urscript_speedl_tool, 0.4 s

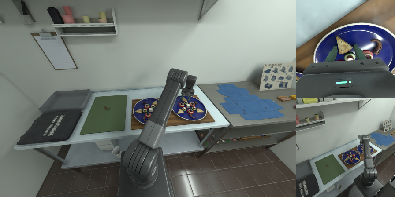R 376 679 742, 0 100 0, 95 0 -32, 54. Base. Head -7 42. Camera 718, 0 67 74, 100 0 0

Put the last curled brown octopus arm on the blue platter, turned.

speedl(in_tool([-0.041, -0.081, -0.116, 0.00, 0.00, -0.06]), a=5)
rq_move(189)
set_base([0.000, 0.000, 0.000])
set_head([0.00, 0.00])
